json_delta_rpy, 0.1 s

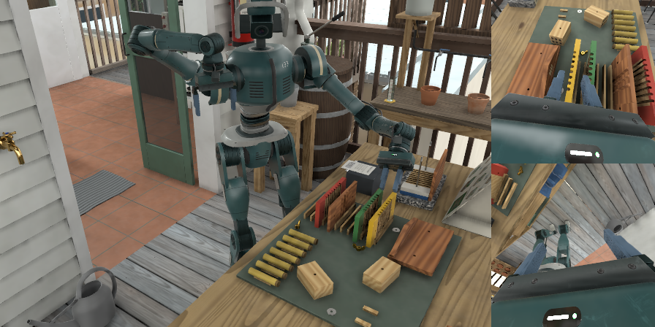R 351 -300 400, 0 0 -100, 0 -100 0, 110. L 660 180 158, 52 -60 -60, -83 -53 -19, 32. Base. Camera 1640 -691 920, -82 31 -47, 37 93 -3

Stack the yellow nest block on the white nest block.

{"left": {"position": {"x": 8.0, "y": -9.6, "z": 0.7}, "rotation": {"roll": -1.5, "pitch": 2.3, "yaw": 0.0}}}
